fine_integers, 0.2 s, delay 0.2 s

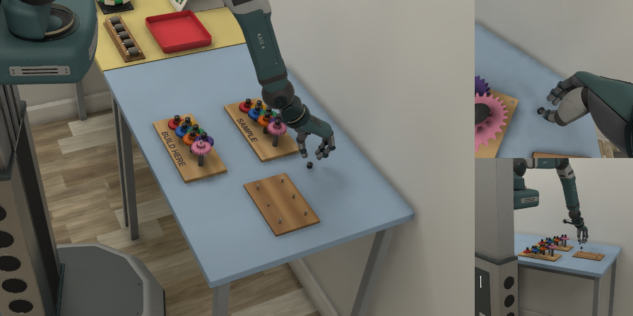R 668 15 48, 0 0 -100, 100 0 0, 20, tips 15 29 124, 24 64 125, 7 65 125. Base. Camera 280 -1133 1096, 12 73 -67, 99 -12 6
66843,1496,4823,-22234,-22133,1,2043,1550,2919,12404,2383,6443,12534,691,6480,12470,0,0,0

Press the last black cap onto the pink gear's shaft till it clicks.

66841,1476,4643,-22244,-22174,-50,2063,1532,2894,12408,2380,6397,12539,689,6428,12516,3,1,0
